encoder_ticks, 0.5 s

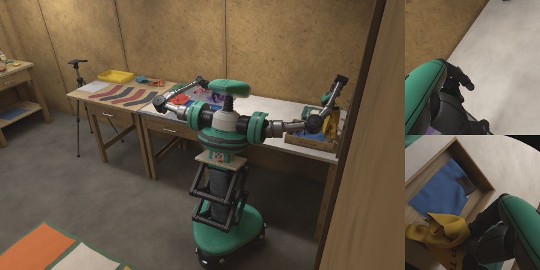R joints 122 75 -70 66 99 -115 -98, 475 -549 249, 24 -34 -91, 0 94 -35, 0, tips 16 37 124, 20 52 126, 5 52 125, -13 47 122, -28 49 109. L joints 58 93 -17 132 102 -61 10, 448 227 201, 14 -10 -99, -81 57 -17, 33, tips 15 -13 125, 15 -80 126, 6 -43 74, -10 -40 66, -22 -39 60. Torso joints 141. Base. Camera -1395 -652 1164, 74 42 -53, 46 -89 -5
3433,2903,1256,2804,3179,739,938,0,16,37,124,20,52,126,5,52,125,-13,47,122,-28,49,109,2709,3101,1855,3553,3210,1350,2158,33,15,-13,125,15,-80,126,6,-43,74,-10,-40,66,-22,-39,60,141,0,0,2048

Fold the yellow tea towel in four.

3426,2918,1260,2831,3198,736,956,0,19,69,109,19,33,117,5,42,120,-13,48,122,-28,50,109,2709,3103,1855,3554,3212,1351,2157,33,15,-13,125,15,-80,126,6,-43,75,-10,-40,66,-21,-39,59,141,0,0,2048
